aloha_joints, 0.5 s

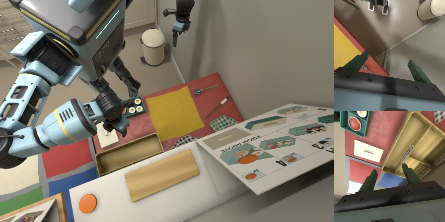R joints 135 69 -116 132 -87 96 -26, 338 -350 255, -2 -22 -98, 100 -8 0, 69. L joints -22 134 29 130 109 -56 59, 359 266 231, 0 -1 -100, 1 100 -1, 110. Torso joints 483. Base. Camera 578 -406 964, -11 31 -94, 90 44 4
[-0.382, 2.343, 0.507, 2.264, 1.897, -0.973, 1.024, 1.00, 2.358, 1.212, -2.028, 2.302, -1.513, 1.677, -0.447, 0.63, 0.483, 0.000, 0.000, 0.000]

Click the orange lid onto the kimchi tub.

[-0.380, 2.342, 0.507, 2.265, 1.898, -0.975, 1.025, 1.00, 2.503, 1.341, -1.948, 2.154, -1.467, 1.832, -0.989, 0.64, 0.483, 0.000, 0.000, 0.000]
